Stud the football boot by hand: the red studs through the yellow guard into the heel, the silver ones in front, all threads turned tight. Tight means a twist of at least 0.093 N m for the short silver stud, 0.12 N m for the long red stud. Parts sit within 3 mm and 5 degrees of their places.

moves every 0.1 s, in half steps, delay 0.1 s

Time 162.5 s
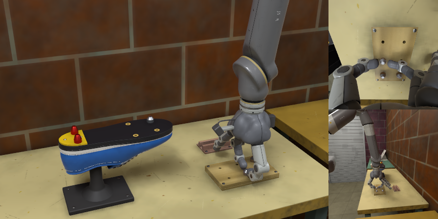C524 R552652488500600500469500595021t500477658i530624657m500521660r470623658e568488464

hold
Rt500505500m500495500
hold
Rt500505500m500495500
Rt500504500m500495500
Rt500503500m500495500
Rt500499499m500498499
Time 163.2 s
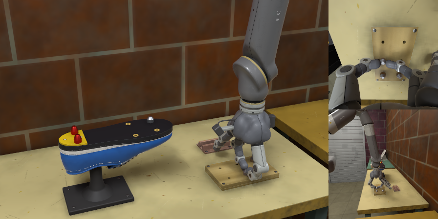C524 R552652488500600500469500595011t500482658i530624657m500516661r470623658e568488464

Rt500501498i500497503m500495497r500499500
Ri500495504r500497502
Rt500504498i500493506m500495498r500496503
Rt500505498i500492506m500494497r500498501
R500498500i500493506r500499500
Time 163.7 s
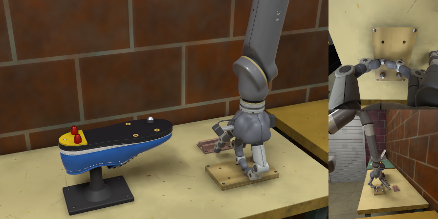C524 R552652488500600500469500595010t500481658i530619662m500514660r470615665e568488464

R500494500t500505497i500492506m500492496r500501500
R500482500t500506497i500492505r500501499
R500466500i500493505m500491496r500501499
R500442500t500507496i500493504m500490495r500497502
R500414500i500492505m500489494r500493504
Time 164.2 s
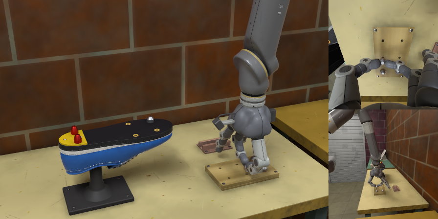C524 R552646487500600500469500595010t500481658i530608670m500515660r470613667e570485462

R493398499500494500500i500494503r500493505
R483398497500484500500i500494503r500493504
R462406499499474498500i500495502r500494503
R438418499499466498500i500495502r500498501
R418432497499460498500i500496502r500496502
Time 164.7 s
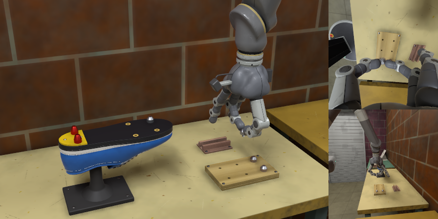C524 R547620487499600501456499590010t500481658i530598675m500515660r470602673e580469446

R406446496499458498500r500496502
R402458495499458498500
R399464494500458500500
R397468495498458501500i500499500r500497501
R395472496498458501500
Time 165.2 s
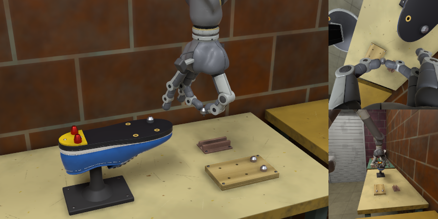C524 R520606486500600500424500565010t500481658i530595676m500515660r470599675e577468442

R395478496501460502500
R395482494501460502500r500498501
R396486493500458500500
R395496496500458500500
R407510497501466502500
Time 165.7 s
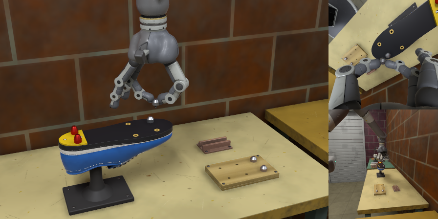C524 R494601486501600500406501534010t500481658i530594676m500515660r470595676e565477445

R429522499501476502500
R455528498501486502500
R479526498
R493520499
hold
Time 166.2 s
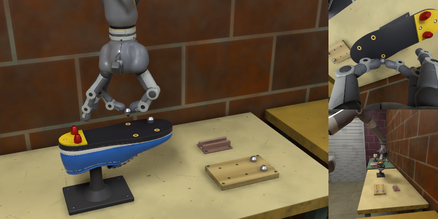C524 R477607485501600500401501514010t500481658i530594676m500515660r470595677e554489449

R501504502
hold
hold
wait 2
R502502499
R502504499
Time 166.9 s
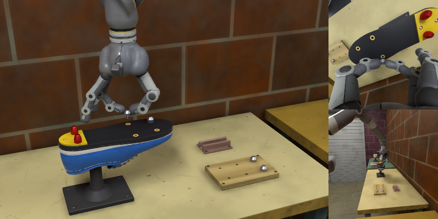C524 R477608485500600500401500515010t500481658i530594676m500515660r470595677e554489449

R500506500
R500508500
R500510500
R502510499
R503510501
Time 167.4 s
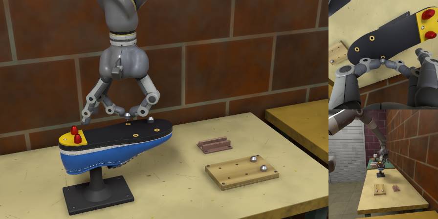C524 R477610485500600500401500515010t500481658i530594676m500515660r470595677e553490449

R501510502
R500510500
R500508500
R500506500
R500504500
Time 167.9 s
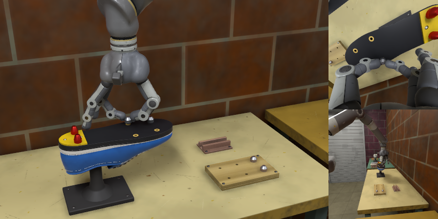C524 R477613485500600500401500515010t500481658i530594676m500515660r470595677e553491450

hold
hold
R500502500500508500500
R500502500500522500500
R502502499500550500500
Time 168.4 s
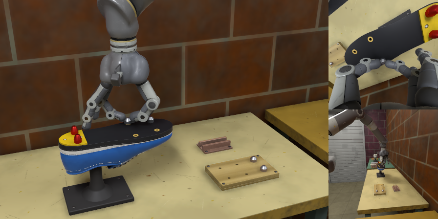C524 R477613485500600500402500519010t500482658i530594676m500515660r470595677e552491450

R502502499500578500500t500507496m500488493
R502502499500592500500
R502500499500594500500
R502500499500594500500
R502500499500594500500
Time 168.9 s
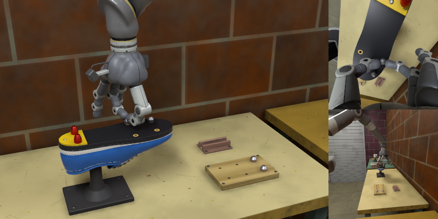C524 R477613485500600500443500582010t500482658i530594676m500515660r470595677e550491444

R502500499500594500500
R502500499500594500500
R502500499500592500500
R502500499500592500500
R502500499502592499500
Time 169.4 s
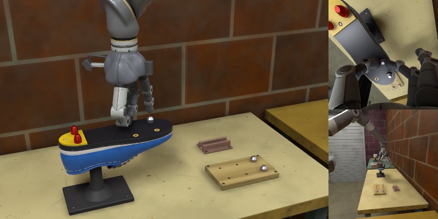C524 R477613485500600499530501596010t500482658i530594676m500515660r470595677e545492437

R502500499502588499500
R500500500500554500500
hold
hold
R500500500502484499500t500506497m500490495
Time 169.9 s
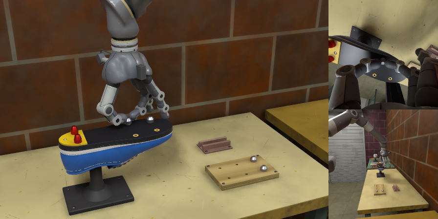C524 R477613485500600499573500569010t500482658i530594676m500515660r470595677e543493432

R500500500500464500500t500502499m500497498
R500500500500432500500t500499500m500501500
R500500500500406500500t500497500m500502500
R500500500500394500500
R500498500500392500500t500499500
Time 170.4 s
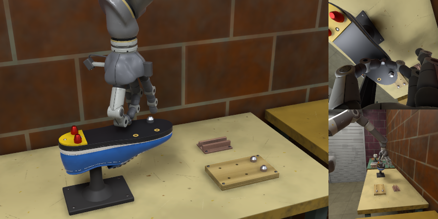C524 R477613485500600500522500598012t500481658i530594676m500516660r470595677e545492436

R500498500500392500500i500502499m500501500r500502499
R500500500498392501500i500515492r500516492
R500500500498392501500i500520489r500520488
R498498501500392500500i500517490r500521487
R500498500500392500500i500514490r500515488
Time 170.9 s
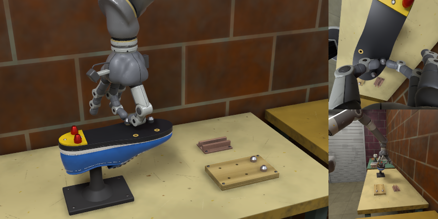C524 R477613485500600500434500575014t500480658i530606670m500517660r470607670e550491445

R500500500500400500500i500512491r500511491
R500500500500440500500
R500500500500480500500i500505496r500504497
hold
Ri500501499
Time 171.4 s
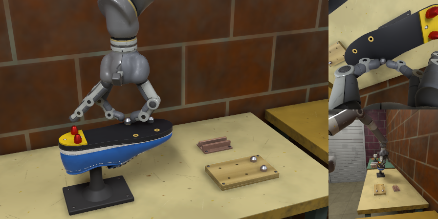C524 R477613485500600500401500515014t500480658i530624658m500517660r470625657e553491450

R503500501500504500500t500504500m500495500
R502500499500516500500t500505500
R500500500500534500500t500505500m500495500
R500500500500566500500t500500499m500498499
R500500500500596500500t500502498i500498502m500494496r500498501
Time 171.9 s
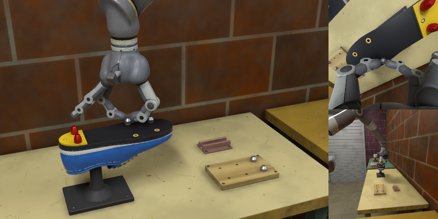C524 R477613485500600500406500535010t500482659i530625657m500515662r470625657e552491449

R500502500500608500500t500505496i500494505m500489493r500494505
R500500500500608500500t500507496i500493506m500487493r500493506
R502500499500608500500i500493506r500492506
R502500499500606500500i500492506r500492506
R502500499500608500500i500492506r500492506
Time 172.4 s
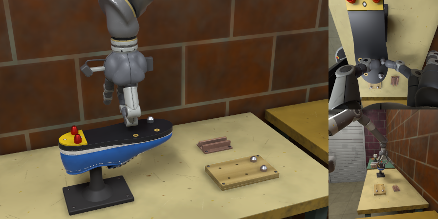C524 R477613485500600500481500598010t500482658i530618663m500515661r470616664e548491441

R502500499500608500500i500492506r500492505
R502500499500608500500i500492505r500492505
R500500500502600499500r500492505
R500500500502562499500t500508496i500497502r500492505
Ri500496502r500493504
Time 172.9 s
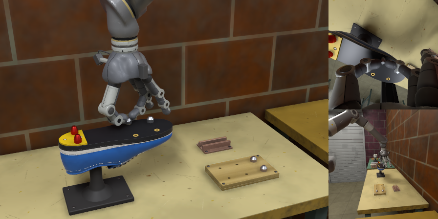C524 R477613485500600500571500571010t500482658i530605671m500515661r470605672e543493432

hold
hold
R500500500500484500500t500504498i500501499m500493497r500500499
R500500500500464500500t500499500i500503498m500499500r500502499
R501500502500432500500t500498500m500501500r500502499
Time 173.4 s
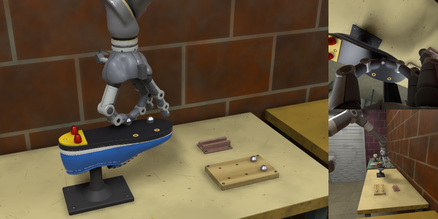C524 R477613485500600500567500575010t500482658i530603673m500515661r470599675e543493432

R500500500500406500500t500497500m500503500
R500500500500394500500i500501500
R500500500500392500500t500499500i500509494r500511493
R500500500500392500500t500501500i500514490m500501499r500516490
R500498500499392498500i500514490m500500499r500516489
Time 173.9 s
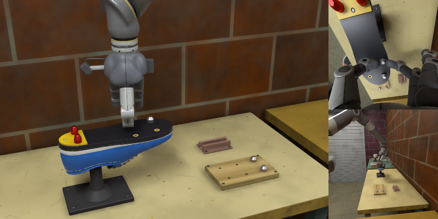C524 R477613485500600500480500598015t500479658i530609669m500518661r470606671e547491439

R500498500499392498500i500511491r500514490
R498500501500392500500i500507494r500509493
R500500500500392500500r500506495
R502500499500400500500i500503498
R500500500500440500500r500501499
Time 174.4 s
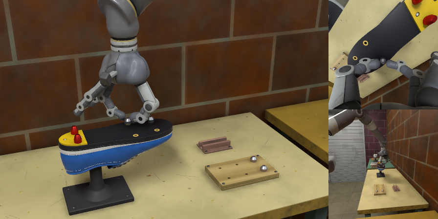C524 R477613485500600501409500542014t500481658i530623658m500517660r470624658e552491448

R500500500500480500500r500503497
hold
hold
R500500500500518500500t500504500m500496500r500503498
R500500500498538501500t500505500m500495500
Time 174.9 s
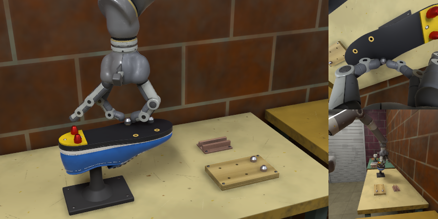C524 R477613485500600501401500517014t500481658i530625657m500517660r470622659e553491450

R500500500498566501500t500505500m500495500
R501500502500594500500t500501499m500498499
R500500500500606500500t500503497i500498502m500493496r500497503
R500500500500608500500t500505496i500494505m500489493r500493506
R500500500500608500500t500507496i500492507m500488493
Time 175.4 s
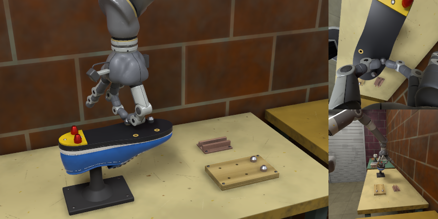C524 R477613485500600500443500582009t500483658i530624658m500515661r470623658e550491445

R500500500500608500500t500508496i500492507m500487493r500492506
R500500500500608500500i500492506r500492506
R500500500500606500500i500492506r500492506
R500500500500606500500i500493505r500492505
R500500500500600500500i500493505r500492505
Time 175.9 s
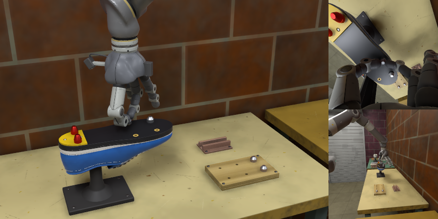C524 R477613485500600500532500595009t500483659i530613667m500515661r470612667e545492436

R500500500502562499500i500496502r500492505
Rr500492505
hold
hold
R501500502500484500500t500504498i500504498m500493497r500500499
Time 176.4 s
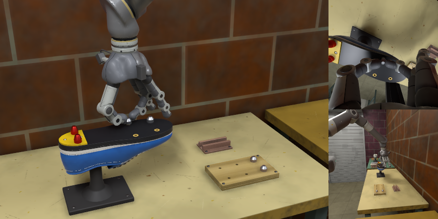C524 R477613485500600500573500569009t500483659i530602674m500515661r470601674e543493431

R501500502500464500500t500500501i500503498m500499500r500503498
R501500502499434498500t500498500m500502500
R501500502499406498500t500497500m500503500
R500500500500394500500i500498502r500501500
R500500500500392500500i500508495r500509495
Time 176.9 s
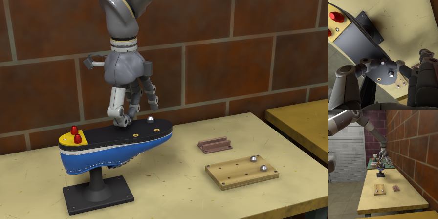C524 R477613486500600500522500597013t500481659i530604673m500517661r470603673e545492436

R499500498500392500500t500500499i500513491m500500499r500515490
R500500500498392501500i500510493m500500499
R500500500498392501500i500512491r500511492
R500500500500392500500i500509492r500509493
R499500498500392500500i500509493
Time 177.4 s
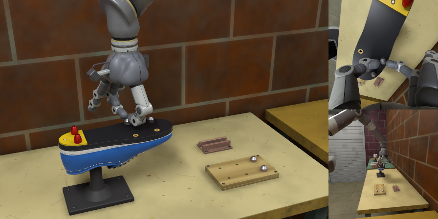C524 R477613485500600500427500568014t500480658i530616664m500517660r470619662e550491445

R499500498500400500500i500508493r500504497
R501498502500440500500i500505496
R503500501500480500500i500503497
hold
R499500498i500502498
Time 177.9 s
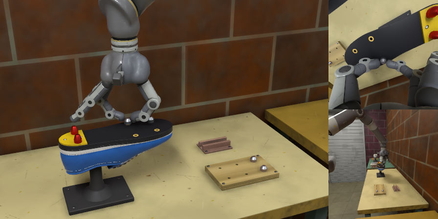C524 R477613485500600500401500515014t500480658i530623658m500518660r470624658e553491450

hold
Ri500504496
R501500502500508500500t500505500i500503498m500495500
R501500502500524500500
R500500500500550500500m500495500
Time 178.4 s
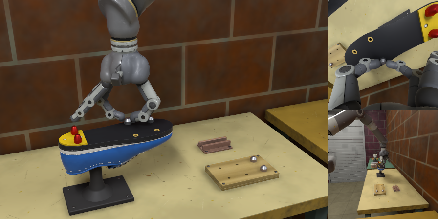C524 R477613485500600500402500521011t500482658i530623658m500516660r470624657e553491450

R500500500500582500500t500501499m500498499
R500502500500602500500t500503497i500497503m500493496r500496503
R500502500500608500500t500506496i500493506m500489494r500493506
R500500500500608500500t500507496m500488493r500492506
R500500500500608500500t500508496i500492506r500492506
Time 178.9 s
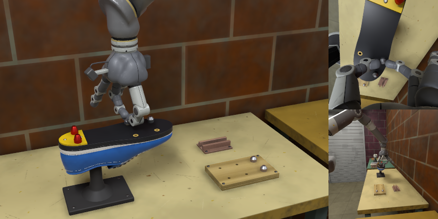C524 R477613485500600500452500588010t500482658i530620661m500515661r470620661e550491444

R500500500500608500500i500492506r500492506
R500500500500606500500i500492506m500488493r500492505
R500500500500608500500i500492505r500492505
R500500500500608500500i500492505r500492505
R500500500500582500500i500492505r500492505
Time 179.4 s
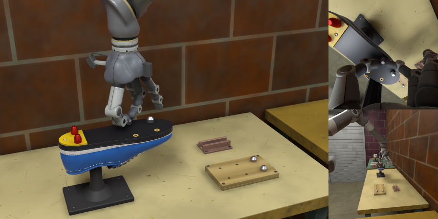C524 R477613485500600500551501586010t500482658i530608669m500515661r470608669e545492435

R500500500502538499500i500492505r500492505
Ri500493504m500487493r500491504
hold
hold
R499500503500484500500t500504498i500501500m500493497r500501500
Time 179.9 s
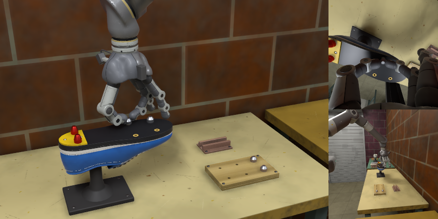C524 R477613485500600500573500569010t500482658i530599675m500515661r470596675e543493431

R499500503500464500500t500500499i500502499m500499500r500504499
R499500503500432500500t500498500m500502500r500503499
R499500503500406500500t500497500m500503500
R500500500499394498500
R502500499499392498500t500499500i500510494r500511494
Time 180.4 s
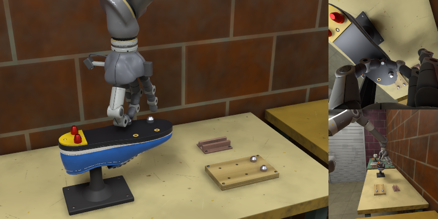C524 R477613486500600500522500597013t500480658i530601674m500517661r470599675e545492436

R500500500500392500500i500515491r500516490
R500500500500392500500i500518487m500500499r500518489
R499500498500392500500i500512491r500515489
R499500498498392501500i500510492r500511492
R500500500500392500500
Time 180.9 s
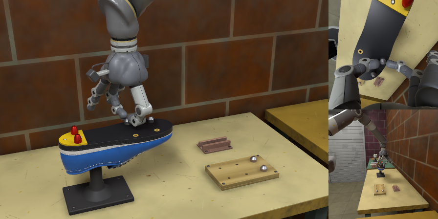C524 R477613485500600500427500568015t500480658i530619662m500518660r470619662e550491445

R501500502500400500500i500504497r500505496
R500500500499438498500
R500500500
R501500497500498500500i500502498r500501499
hold
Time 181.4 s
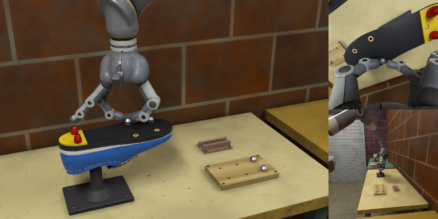C524 R477613485500600500401500515015t500480658i530623659m500518660r470623659e553492450

hold
R501500502500516500500t500505500i500502498m500496500
R501500502500538500500m500495500
R500500500500568500500t500505499m500495500
R500500500500594500500t500500499m500499499
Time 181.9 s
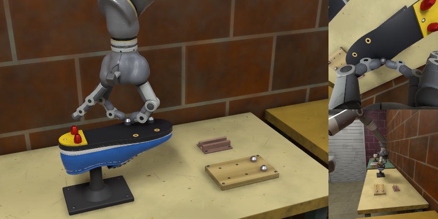C524 R477613485500600500404500529010t500482659i530623659m500516660r470623659e552491449

R500500500500606500500t500503498i500501499m500495497r500500499
R500500500500608500500t500505496i500497503m500491494r500496503
R500500500500608500500t500507496i500493506m500488494r500492506
R500500500500608500500i500491507r500493506
R500500500500606500500t500508496i500491507r500495504
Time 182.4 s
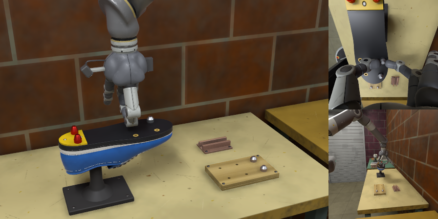C524 R477613485500600500481500598010t500482658i530618663m500515660r470613667e548491441

R500500500500606500500i500493505r500497502
R500500500502608499500i500495504
R500500500502600499500t500508495
R500500500500562500500m500488493r500498501
Rr500497502
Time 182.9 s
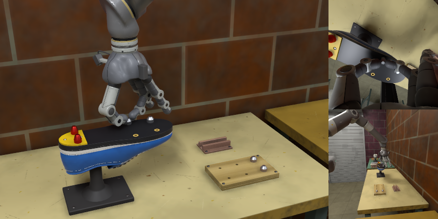C524 R477613485500600500570500571010t500482659i530608670m500515661r470609670e543493433

hold
Rr500496502
Rt500506497i500501499m500491495r500498501
R499500503500484500500t500502499i500501500m500497499r500501499
R499500503500464500500t500499500i500501500m500501500
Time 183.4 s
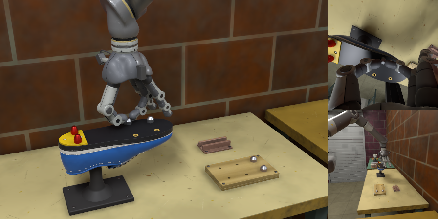C524 R477613485500600500571500570010t500482659i530605672m500515661r470604672e543493432

R499500503500434500500t500497500m500502500
R501500502500406500500m500503500
R500500500500394500500t500498500i500505497m500502500r500506496
R500500500500392500500i500507495r500512492
R500500500500392500500t500500499i500513490r500514490
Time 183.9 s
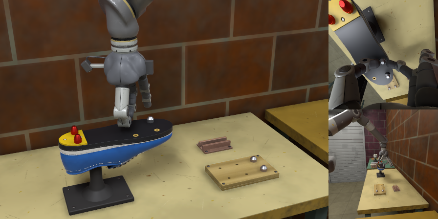C524 R477613485500600500501500600015t500480659i530608670m500517661r470609669e546492438

R500500500500392500500t500501499i500512490r500511491
R499500498500392500500i500510492r500506494
R499500498500392500500i500507494r500505496
R500500500500392500500
R500498500500400500500i500502498
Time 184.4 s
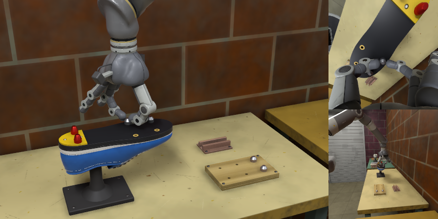C524 R477614485500600501414500551014t500480658i530623659m500517661r470620661e551491446

R500498500500438500500r500505496
Ri500501499
Rr500502498
hold
Rt500504500m500495499
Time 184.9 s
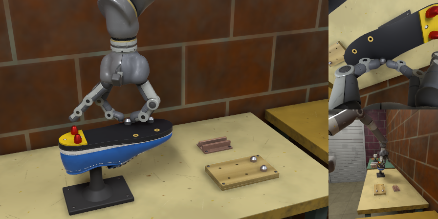C524 R477613485500600501401500516014t500480658i530624657m500517661r470625657e553491450

R502500499499516498500t500505500
R502500499500536500500m500495500
R500502500500566500500t500500499m500498499
R500502500498594501500t500503497i500496504m500493496r500496503
R500502500500606500500t500505496i500493506m500489493r500493506
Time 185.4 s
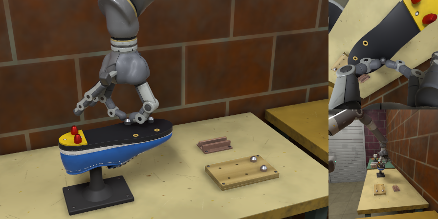C524 R477613485500600500414500551010t500482658i530625657m500515661r470625657e552491448

R502502499500608500500t500507496i500493506m500488493r500493506
R502502499500608500500i500492506r500492506
R500502500500608500500i500492506r500492506
R500502500500608500500i500492506r500492506
R500502500500608500500i500492505r500492505
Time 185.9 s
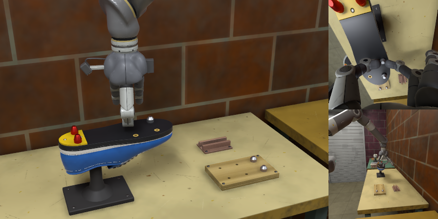C524 R477613485500600500501500600010t500482658i530614666m500515660r470613666e547491440

R500502500502608499500i500492505r500492505
R500502500502600499500i500492505r500492505
R500502500500562500500i500492505r500492505
hold
hold
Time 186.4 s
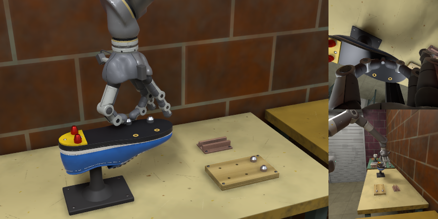C524 R477613485500600500573500568010t500482658i530602674m500515660r470601674e543493432

hold
R501500502500484500500t500504498i500500499m500494497r500500499
R501500502500464500500t500499500i500501499m500499500r500501499
R501502502500432500500t500498500m500502500
R498502501500404500500
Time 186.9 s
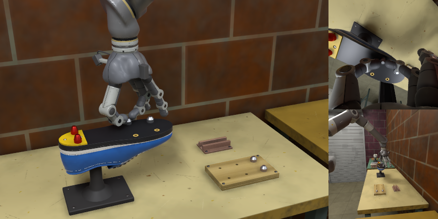C524 R477613485500600500564500577010t500482658i530599674m500515660r470599675e543492433

R498500501500394500500i500504498m500503500r500504498
R500498500500392500500i500513492r500513492
R500498500500390500500i500516490m500501500r500516490
R500500500500392500500i500516489r500516489
R500500500500392500500i500512490r500513490
